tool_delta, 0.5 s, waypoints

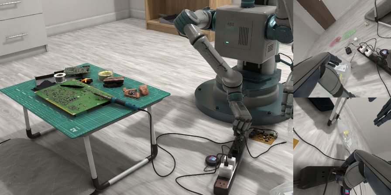R 342 733 1194, -24 96 -13, 42 -2 -91, 3, tips 14 31 123, 16 65 123, 7 33 70, -8 28 63, -17 31 56. L 478 565 1085, 0 100 0, 51 0 86, 93, tips 15 10 122, 21 -103 119, 4 -105 123, -13 -106 119, -28 -102 98. Camera 821, -2 42 91, 100 5 0

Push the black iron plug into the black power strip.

R498503506483475470497t502520493i502482496m500500500r500500500l501500501 L500500500
